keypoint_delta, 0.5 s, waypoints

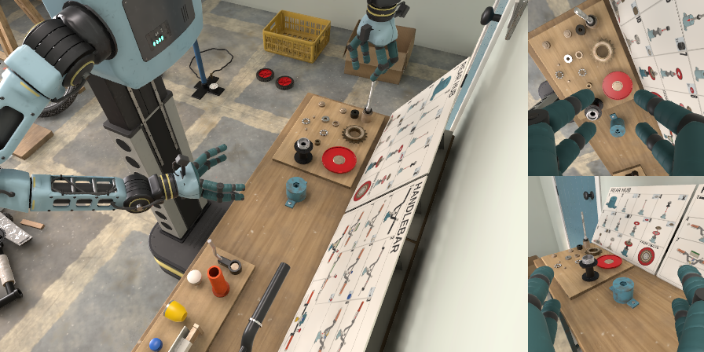R -130 731 570, 91 17 37, 37 1 -93, 112, tips 19 -66 131, 19 66 131, -19 66 131, -19 -66 131. L 218 594 767, 0 100 0, 60 0 -80, 36, tips 19 24 131, 19 -28 132, -19 -28 132, -19 28 132. Base. Camera 905, -5 80 60, 100 7 0

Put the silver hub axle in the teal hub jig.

R500500500t500500500i500500500m500500500r500500500 L535569578498501529503501473t500494499i500511498m500511498r500489498 B500500500
